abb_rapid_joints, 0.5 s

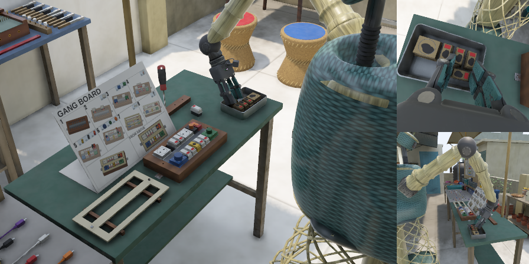R joints 130 33 6 105 -31 -62 21, 575 -394 858, -53 12 -84, 22 98 0, 41. Torso joints 641. Base. Camera -111 1146 1905, 39 -71 -59, -88 -47 -2
MoveAbsJ [130.3,33.4,5.6,104.5,-30.6,-62.2,21.3], vmax, fine, tool0;
g_MoveTo 40.5;
Set_torso [640.6];
Set_base [0.0,0.0,0.0];

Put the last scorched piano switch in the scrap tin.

MoveAbsJ [130.3,33.4,5.3,105.0,-31.0,-61.2,21.5], vmax, fine, tool0;
g_MoveTo 50.7;
